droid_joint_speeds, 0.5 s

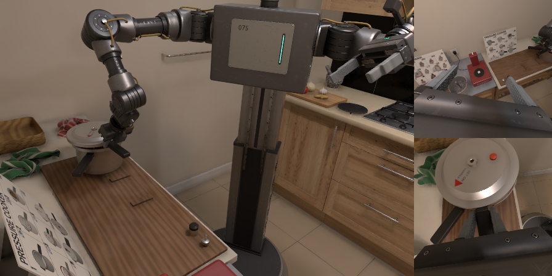R joints 95 34 -144 107 -76 -7 96, 374 -478 1019, -25 -55 -80, -91 41 0, 32. L joints 81 68 -42 125 -66 7 -93, 520 280 1421, 59 -62 -51, -80 -52 -30, 110. Torso joints 944. Base. Camera 1240 214 1584, -84 -30 -45, -35 93 5

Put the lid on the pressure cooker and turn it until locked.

[-0.12, -0.03, 0.00, -0.06, 0.05, -0.06, 0.02, 1.00, 0.00, 0.00, 0.00, 0.00, 0.00, 0.00, 0.00, 0.00, 0.000, 0.000, 0.000, 0.000]
